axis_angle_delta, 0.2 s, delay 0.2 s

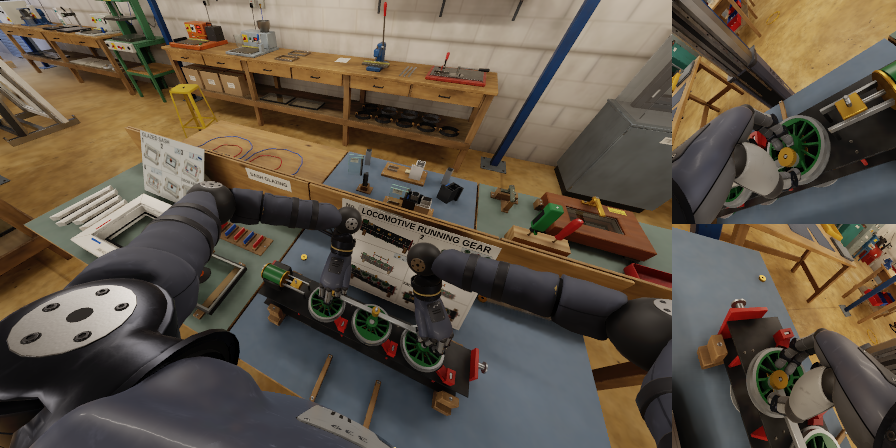R 386 -93 159, 1 0 -100, -74 -67 -1, 32, tips 15 23 124, 24 71 126, 6 70 125, -10 40 66, -21 39 59. L 378 186 156, 0 0 -100, 99 16 0, 32, tips 15 -23 124, 24 -70 125, 6 -70 125, -10 -40 65, -22 -39 59. Base. Camera 121 40 771, 60 30 -74, 45 -89 0

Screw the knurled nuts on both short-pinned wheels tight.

right position: 0.0 -0.2 -0.1; rotation: -0.01 0.01 1.00 1.0; gripper: 3.2; thumb: 0.0 0.0 0.0; index: 0.0 0.0 0.0; middle: 0.0 0.0 0.0; ring: 0.0 0.0 0.0; little: 0.0 0.1 0.1
left position: 0.0 -0.3 0.1; rotation: 0.13 -0.01 0.99 1.4; gripper: 3.3; thumb: 0.0 0.0 0.0; index: 0.0 -0.1 0.0; middle: 0.0 0.0 0.0; ring: 0.0 0.0 0.0; little: 0.1 0.0 0.0
base: 0.0 0.0 0.0
